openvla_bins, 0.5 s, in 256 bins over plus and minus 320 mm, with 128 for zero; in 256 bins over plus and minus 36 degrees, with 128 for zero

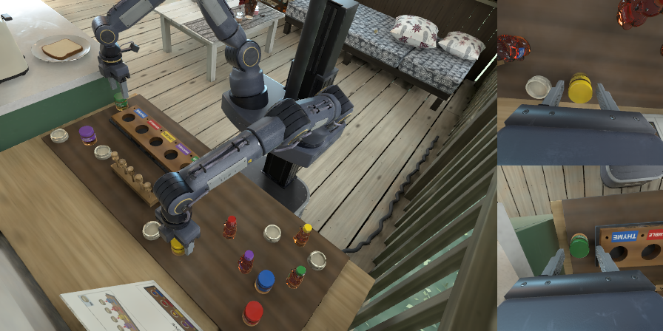R -477 -277 1088, -13 64 75, 75 56 -35, 62. L -183 201 783, -13 64 76, 75 56 -35, 62. Base. Camera 1577, 13 -64 -75

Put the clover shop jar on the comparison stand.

128 128 128 128 128 128 143 128 128 129 128 128 128 79 128 128 128
